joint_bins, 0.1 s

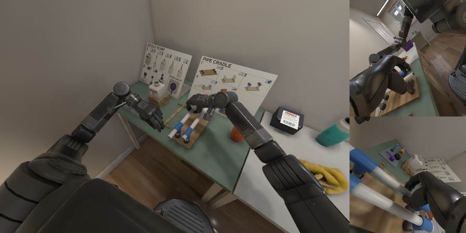R joints 62 -1 -57 62 67 -52 -37, 559 165 100, 20 20 -96, 18 96 24, 14, tips 15 33 123, 23 62 125, 6 63 124, -10 43 56, -22 42 51. L joints 17 51 -5 98 120 -95 -78, 349 264 141, -3 -50 -87, 17 85 -50, 32, tips 15 -23 124, 24 -71 125, 6 -71 126, -10 -40 66, -21 -39 59. Torso joints 285. Base. Head 26 46. Camera 86 38 593, 59 30 -75, 43 -90 -2

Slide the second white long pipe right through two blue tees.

133 127 124 118 138 132 121 1 128 128 128 128 128 128 128 128 128 128 128 128 128 128 128 128 128 128 128 128 128 128 86 128 128 128 128 128 128 128 128 128 128 128 128 128 128 128 129 128 128 128 128 128
